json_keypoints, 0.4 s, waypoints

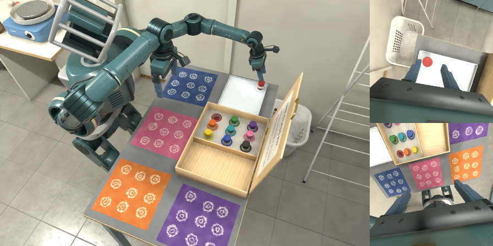R 352 -24 404, 0 0 -100, 0 -100 0, 110. L 625 456 106, 33 2 -94, 4 -100 -1, 50. Base. Camera 710 -641 1091, -27 55 -79, 92 38 -5
{"right": {"points": [351.6, -23.8, 524.5, 351.7, 41.5, 404.6, 351.6, -88.5, 404.4]}, "left": {"points": [585.4, 453.6, 219.6, 626.6, 421.0, 106.3, 624.1, 490.5, 106.7]}, "base": [0.0, 0.0, 0.000]}

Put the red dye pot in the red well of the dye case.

{"right": {"points": [351.5, -23.7, 524.6, 351.6, 41.6, 404.7, 351.6, -88.4, 404.4]}, "left": {"points": [591.0, 457.1, 191.0, 636.8, 432.0, 77.3, 622.2, 500.6, 78.0]}, "base": [-0.1, 0.0, 0.000]}
